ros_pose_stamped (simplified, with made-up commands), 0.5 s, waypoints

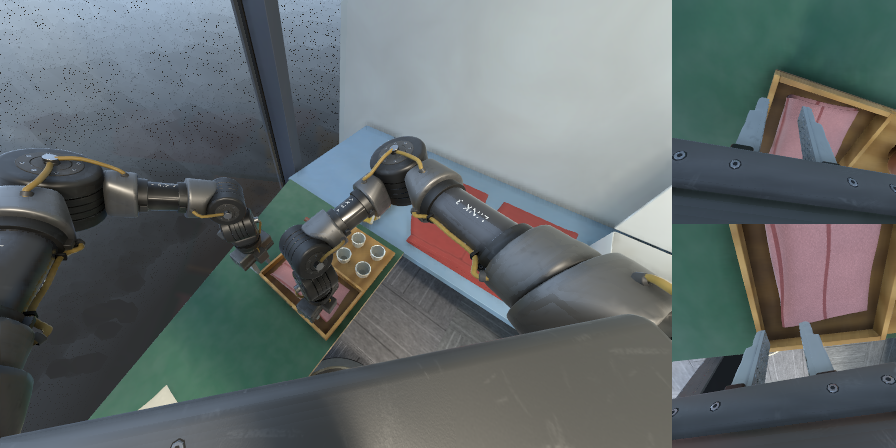R 323 -2 91, 0 0 -100, 71 -70 0, 34. L 488 166 90, 0 0 -100, 71 -70 0, 33. Base. Camera 123 -13 733, 60 -10 -79, -16 -99 0
right_pose: {position: {x: 0.3233, y: -0.0022, z: 0.0907}, orientation: {x: 0.922, y: 0.387, z: 0.001, w: 0.000}}
right_gripper: {position: 0.0341}
left_pose: {position: {x: 0.4882, y: 0.1657, z: 0.0903}, orientation: {x: 0.922, y: 0.387, z: 0.001, w: 0.002}}
left_gripper: {position: 0.0333}
base: {forward: 0.0000, left: 0.0000, turn_left: 0.000}

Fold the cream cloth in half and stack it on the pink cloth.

right_pose: {position: {x: 0.3737, y: 0.0103, z: 0.0892}, orientation: {x: 0.870, y: 0.492, z: 0.000, w: 0.000}}
right_gripper: {position: 0.0391}
left_pose: {position: {x: 0.4957, y: 0.2146, z: 0.0896}, orientation: {x: 0.871, y: 0.492, z: 0.000, w: 0.002}}
left_gripper: {position: 0.0393}
base: {forward: -0.0001, left: 0.0000, turn_left: -0.001}
